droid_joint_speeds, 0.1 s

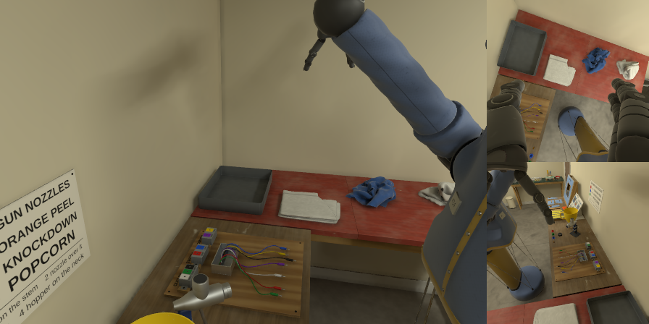R joints 131 -15 69 104 80 43 -34, 463 -672 736, -2 -38 -92, -97 -21 11, 152, tips 0 -92 177, 15 90 178, -15 90 178. Torso joints 798. Base. Camera 529 777 842, 18 -92 -36, -98 -20 1

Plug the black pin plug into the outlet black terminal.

[0.00, 0.02, 0.01, -0.01, 0.00, -0.01, 0.00, 0.00, 0.000, 0.000, 0.000, 0.000, 0.000, 0.000, 0.000, 0.000, 0.000, 0.000, -0.073, 0.046, -0.17]
